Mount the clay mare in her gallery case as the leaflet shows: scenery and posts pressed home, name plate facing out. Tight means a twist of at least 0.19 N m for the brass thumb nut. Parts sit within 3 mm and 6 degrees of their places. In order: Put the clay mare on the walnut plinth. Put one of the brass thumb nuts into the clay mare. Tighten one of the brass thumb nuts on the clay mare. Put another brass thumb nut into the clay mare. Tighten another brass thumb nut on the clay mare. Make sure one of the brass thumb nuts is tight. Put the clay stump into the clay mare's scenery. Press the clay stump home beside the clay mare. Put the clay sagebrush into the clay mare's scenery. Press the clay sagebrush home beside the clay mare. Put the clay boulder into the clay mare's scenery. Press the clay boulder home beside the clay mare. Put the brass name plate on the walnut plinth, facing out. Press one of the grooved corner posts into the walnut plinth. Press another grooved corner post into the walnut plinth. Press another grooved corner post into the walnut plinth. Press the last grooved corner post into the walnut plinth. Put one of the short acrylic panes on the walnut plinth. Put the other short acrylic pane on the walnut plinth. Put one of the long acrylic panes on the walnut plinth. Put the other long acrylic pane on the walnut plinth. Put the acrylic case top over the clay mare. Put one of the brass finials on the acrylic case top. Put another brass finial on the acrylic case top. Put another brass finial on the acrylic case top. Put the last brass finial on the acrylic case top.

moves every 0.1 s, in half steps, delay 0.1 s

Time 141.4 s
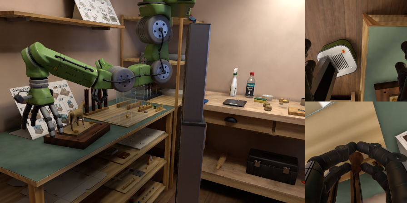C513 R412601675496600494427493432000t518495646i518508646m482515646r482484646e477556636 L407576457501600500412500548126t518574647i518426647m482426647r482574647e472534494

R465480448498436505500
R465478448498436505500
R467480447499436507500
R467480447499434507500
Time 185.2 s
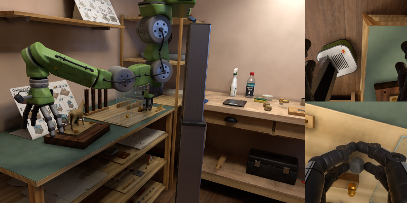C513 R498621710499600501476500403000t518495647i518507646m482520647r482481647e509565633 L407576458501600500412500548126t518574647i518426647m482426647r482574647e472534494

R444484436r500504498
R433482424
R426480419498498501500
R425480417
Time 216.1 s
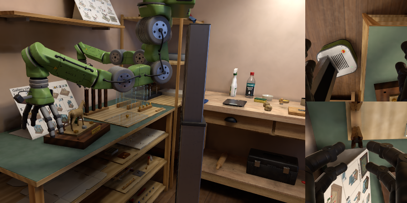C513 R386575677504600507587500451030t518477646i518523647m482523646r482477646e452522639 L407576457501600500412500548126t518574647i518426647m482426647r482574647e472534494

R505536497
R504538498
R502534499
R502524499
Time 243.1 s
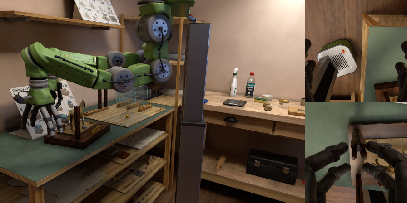C513 R376582555490599505528498596027t518480646i518523647m482519645r482481645e453522584 L407576457501600500412500548126t518574647i518426647m482426647r482574647e472535494

R504496503499500498500i500497500r500498501
R504492504500500496500r500500501
R505480506t500498500i500499500m500501500r500499500
R504460509499506498500
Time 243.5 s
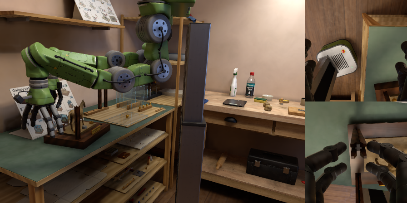C513 R376582556492600505528498596028t518479646i518523647m482523646r482477647e453521584 L407576457501600500412500548126t518574647i518426647m482426647r482574647e472535494

R505442520500516500500
R510444547501528502500
R512458574501540502500m500499500r500501500
R515476598501554502500
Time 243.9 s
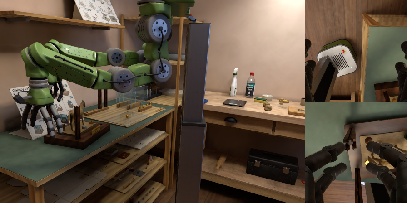C513 R377572560491599506538498593030t518477646i518523646m482524646r482476646e454519586 L407576457501600500412500548126t518574647i518426647m482426647r482574647e472535494

R516492608501562502500
R517502610502564504500
R515506606504566503500
R516510604505566502500
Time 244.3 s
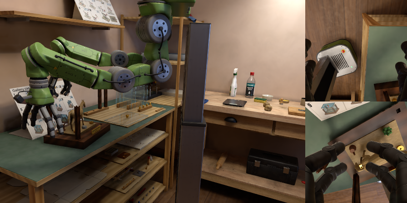C513 R379570584492599509576500565030t518477646i518523646m482523646r482477646e459523597 L407576457501600500412500548126t518574647i518426647m482426647r482574647e472535494

R515512602504566500500
R514512605504566500500
R512512610504566500500
R512514610504562500500
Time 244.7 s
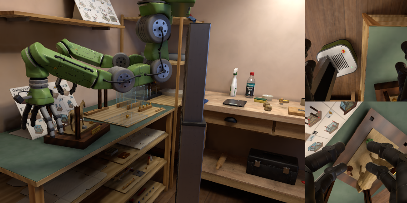C513 R381572602496599514596500529030t518477646i518523646m482523646r482477646e459525603 L407576457501600500412500548126t518574647i518426647m482426647r482574647e472535494

R512514601503552501500
R511512584503540501500
R510508564503528501500
R505502542503516501500
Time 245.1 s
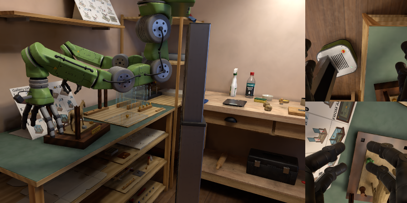C513 R383575623502599516600500491030t518477646i518523646m482523646r482477646e458527611 L407576457501600500412500548126t518574647i518426647m482426647r482574647e472535494

R504500522503508501500
R503500510
hold
hold
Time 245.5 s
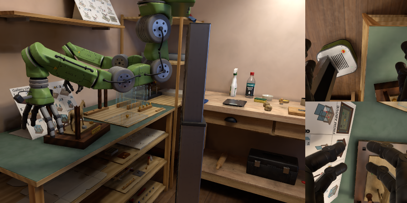C513 R383575629503598517598500482030t518477646i518523646m482523646r482477646e458528613 L407576457501600500412500548126t518574647i518426647m482426647r482574647e472535494

hold
hold
hold
R504500500
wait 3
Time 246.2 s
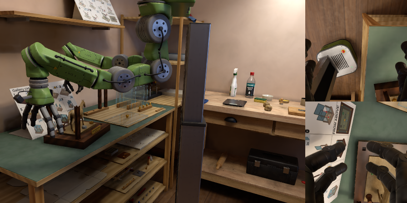C513 R384576629503598517598500483030t518477646i518523646m482523646r482477646e458528613 L407576457501600500412500548126t518574647i518426647m482426647r482574647e472535494

B499498500
B495488499
B489474499
B484460498
B480451498
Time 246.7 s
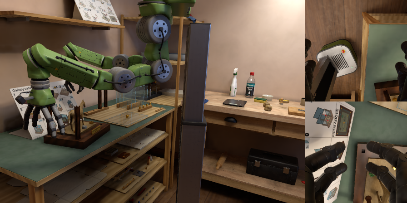C513 R386576634503598518598500483030t518477646i518523646m482523646r482477646e463528622 L410578462501600501412500548126t518574647i518426647m482426647r482574647e477534503

B478447497
B479449497
B483457498
B488469499
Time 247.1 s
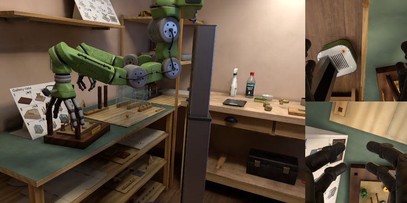C513 R398576657502599517598501482030t518477646i518523646m482523646r482477646e472528639 L420575485500600500413500549126t518574647i518426647m482426647r482574647e484535519

B494486499
hold
hold
L502502495
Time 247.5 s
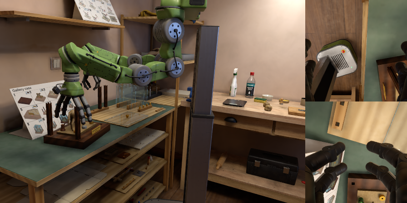C513 R402576664503599517598500482030t518477646i518523646m482523646r482477646e475528646 L423576492500600500413500549126t518574647i518426647m482426647r482574647e488535526

hold
hold
hold
hold
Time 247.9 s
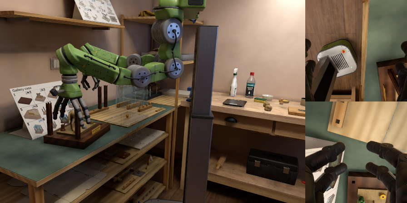C513 R401576662503598517598500481030t518477646i518523646m482523646r482477646e476528646 L423576490501600500413500549126t518574647i518426647m482426647r482574647e488535527

hold
hold
hold
R504490518
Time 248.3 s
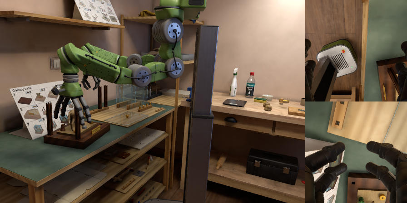C513 R402576663503598517598500481030t518477646i518523646m482523646r482477646e476528646 L423576491501600500413500549126t518574647i518426647m482426647r482574647e488535527

R505482542500502500500
R504472572499512503500
R503468592499520507500
R502474606497528508500
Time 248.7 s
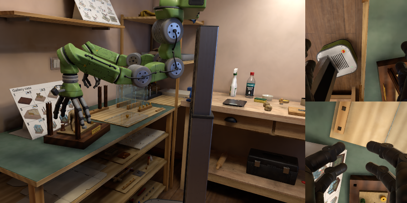C513 R402572670503598517598501478030t518477646i518523646m482523646r482477646e475526649 L423576491500600500413500549126t518574647i518426647m482426647r482574647e488535527

R503488610498530505500
R504508607500526500500
R505524600502520495500
R509526585501516493500
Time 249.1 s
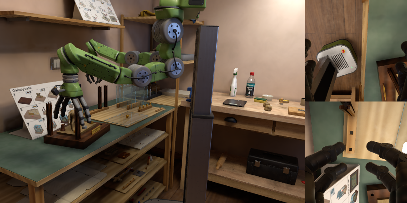C513 R401570692503599515591503460030t518477646i518523646m482523646r482477646e472523660 L423576491500600500413500549126t518574647i518426647m482426647r482574647e488535527

R510520564502510495500
R510514542502506499500
R509508527
R505502511
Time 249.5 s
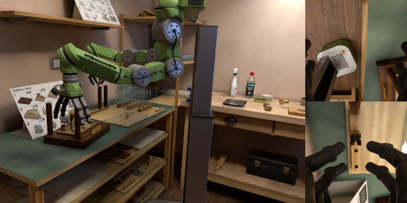C513 R402575707509598515588499452030t518477646i518523646m482523646r482477646e468521668 L423576491501600500413500549126t518574647i518426647m482426647r482574647e488535527

hold
hold
R502500499
R502502499
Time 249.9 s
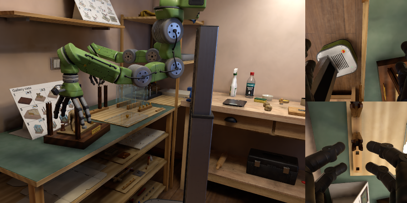C513 R403575708508599515588500452030t518477646i518523646m482523646r482477646e468521669 L423576491500600500413500549126t518574647i518426647m482426647r482574647e488535527

R504512496500498500500
R505522493
R505536493
R503542496
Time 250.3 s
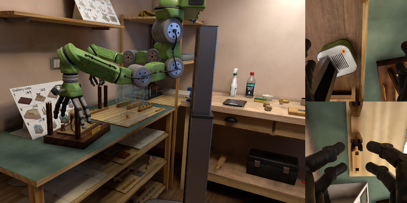C513 R403578708508598515588500452030t518477646i518523646m482523646r482477646e469523668 L423576491501600500413500549126t518574647i518426647m482426647r482574647e488535527

R502538499
R502526499
R502512499
hold
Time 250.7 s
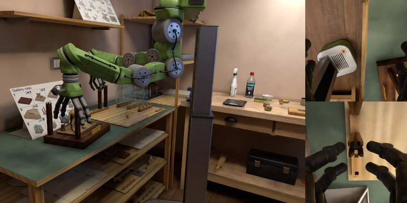C513 R403586707508598515588500452030t518477646i518523646m482523646r482477646e469526668 L423576491501600500413500549126t518574647i518426647m482426647r482574647e488535527

hold
R504498500t500502500i500498500m500499500r500502500
Rt500504500i500496500m500496500r500504500
Ri500496500
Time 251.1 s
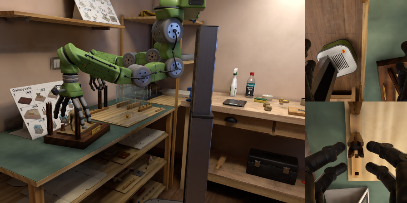C513 R403586707508598515588500452029t518478646i518522646m482522646r482478646e469527668 L423576491500600500413500549126t518574647i518426647m482426647r482574647e488535527

Rt500504500i500496500r500504500
Rt500504500i500496500m500496500r500504500
Rt500504500i500496500
Rt500504500i500496500m500496500r500504500
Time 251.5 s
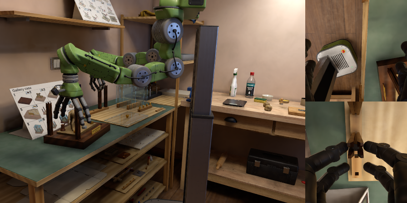C513 R403586707508598515588500452020t518482646i518518646m482519646r482482646e469527668 L423576491501600500413500549126t518574647i518426647m482426647r482574647e488535527

Rt500499500i500501500m500496500r500504500
hold
Rm500496501r500504501
Rm500496501r500504501
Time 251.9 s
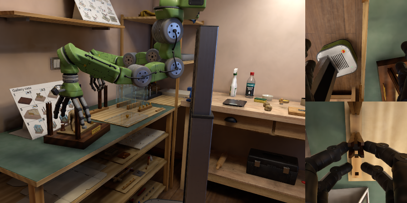C513 R403586707508598515588500452019t518483647i518518647m482514646r482486646e469527668 L423576491501600500413500549126t518574647i518426647m482426647r482574647e488535527

Rm500496500r500504500
Rm500494500r500506500
Rm500494500r500506500
Rm500495500r500505500
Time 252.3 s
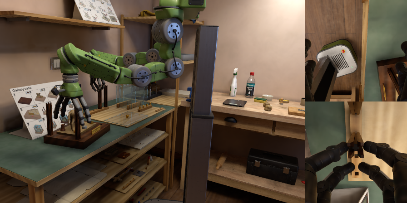C513 R403586707508598515588500452020t518482646i518518647m482510647r482491647e469527668 L423576491501600500413500549126t518574647i518426647m482426647r482574647e488535527

Rt500506498i500492497m500493496r500508496
Rt500517493i500476490m500478487r500522487
Rt500501501i500500501m500497500r500502500
Rt500508497i500487495m500485493r500515493
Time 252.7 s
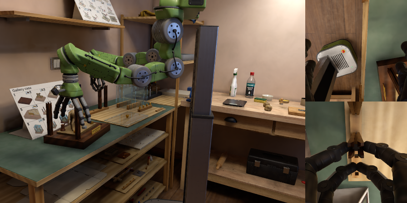C513 R403586707508598515588500452014t518485646i518515645m482506646r482495646e469527668 L423576491501600500413500549126t518574647i518426647m482426647r482574647e488535527

Rt500518492i500473487m500471483r500529483
Rt500526485i500463477m500462472r500538471
Rt500525486i500465479m500463473r500537472
Rt500526486i500464479m500462473r500538472
hold
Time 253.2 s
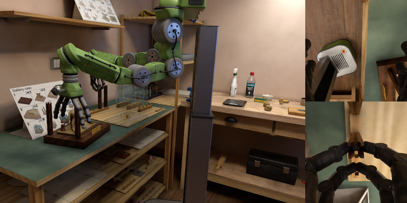C513 R403586707508598515588500452013t518486645i518515645m482505646r482496646e469527668 L423576491501600500413500549126t518574647i518426647m482426647r482574647e488535527

hold
R502480499
R504464498
R505464488
R508474471
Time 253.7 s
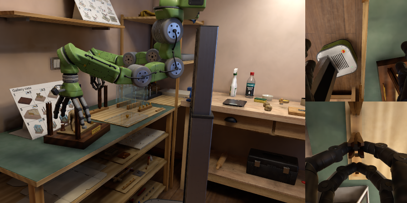C513 R403583707508598515588500453013t518486645i518515645m482505646r482496646e469525668 L423576491501600500413500549126t518574647i518426647m482426647r482574647e488535527

R514478444502498499500
R519480417
R524480396499496498500
R525478389499494498500
